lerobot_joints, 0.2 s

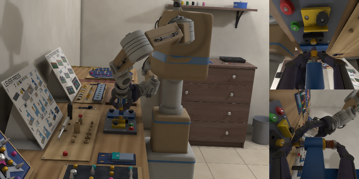R joints 16 15 -95 97 35 -1 17, 256 128 133, 52 85 0, 0 0 100, 115, tips 0 -66 147, 0 66 148. L joints 81 53 -121 125 -25 -6 -34, 260 138 87, 0 -63 -77, 100 -1 0, 16, tips 0 17 146, 0 -16 146. Torso joints 599. Base. Camera 251 1679 562, -3 -97 -24, -100 2 5
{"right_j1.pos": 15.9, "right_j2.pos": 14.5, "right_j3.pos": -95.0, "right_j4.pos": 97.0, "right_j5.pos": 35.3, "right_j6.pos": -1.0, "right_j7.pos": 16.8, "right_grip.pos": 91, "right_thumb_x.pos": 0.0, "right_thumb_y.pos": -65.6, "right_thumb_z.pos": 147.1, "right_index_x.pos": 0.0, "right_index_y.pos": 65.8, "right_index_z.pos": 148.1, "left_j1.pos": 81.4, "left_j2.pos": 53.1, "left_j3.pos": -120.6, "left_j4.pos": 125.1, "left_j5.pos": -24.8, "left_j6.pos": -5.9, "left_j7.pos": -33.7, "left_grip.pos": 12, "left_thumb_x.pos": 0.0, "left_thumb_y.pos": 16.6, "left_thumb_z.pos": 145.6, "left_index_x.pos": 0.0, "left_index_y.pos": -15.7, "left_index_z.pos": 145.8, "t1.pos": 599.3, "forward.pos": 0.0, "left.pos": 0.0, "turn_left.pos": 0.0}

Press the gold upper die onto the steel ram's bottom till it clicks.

{"right_j1.pos": 15.9, "right_j2.pos": 14.4, "right_j3.pos": -95.0, "right_j4.pos": 96.8, "right_j5.pos": 35.3, "right_j6.pos": -0.9, "right_j7.pos": 16.8, "right_grip.pos": 83, "right_thumb_x.pos": 0.0, "right_thumb_y.pos": -66.8, "right_thumb_z.pos": 147.0, "right_index_x.pos": 0.0, "right_index_y.pos": 66.9, "right_index_z.pos": 148.1, "left_j1.pos": 81.4, "left_j2.pos": 53.1, "left_j3.pos": -120.6, "left_j4.pos": 125.1, "left_j5.pos": -24.8, "left_j6.pos": -5.9, "left_j7.pos": -33.8, "left_grip.pos": 12, "left_thumb_x.pos": 0.0, "left_thumb_y.pos": 17.7, "left_thumb_z.pos": 145.7, "left_index_x.pos": 0.0, "left_index_y.pos": -16.7, "left_index_z.pos": 145.8, "t1.pos": 599.4, "forward.pos": 0.1, "left.pos": 0.1, "turn_left.pos": 0.0}
